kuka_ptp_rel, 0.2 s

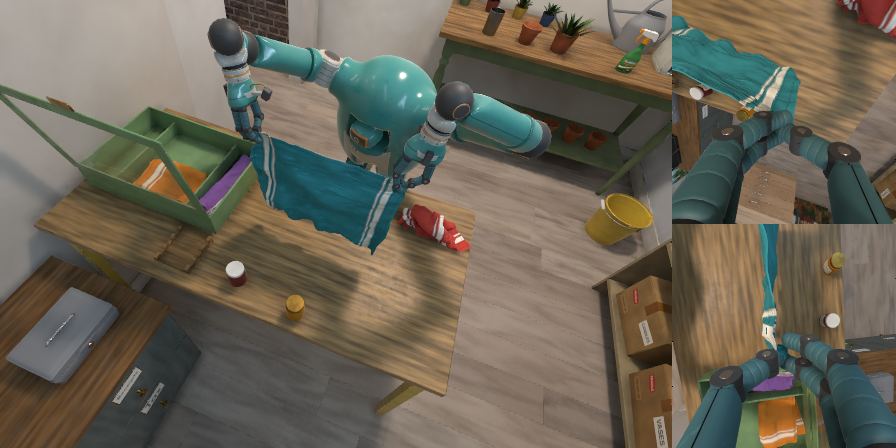R joints 128 59 -63 67 112 -106 37, 558 -153 402, 8 29 -95, 98 14 13, 0, tips 0 -2 144, 12 6 147, -12 1 146. L joints 141 79 -80 91 -62 103 162, 482 243 404, 16 -11 -98, -41 90 -17, 0, tips 0 1 142, 12 0 144, -12 -6 147. Torso joints 420. Base. Camera 1080 342 1021, -53 -23 -81, -52 85 9

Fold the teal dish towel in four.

R: PTP_REL {A1 -0.89, A2 -0.76, A3 -0.18, A4 -1.01, A5 -1.22, A6 1.28, A7 -1.31}
L: PTP_REL {A1 -1.23, A2 -0.44, A3 -0.31, A4 -0.63, A5 -1.21, A6 -1.04, A7 -1.57}
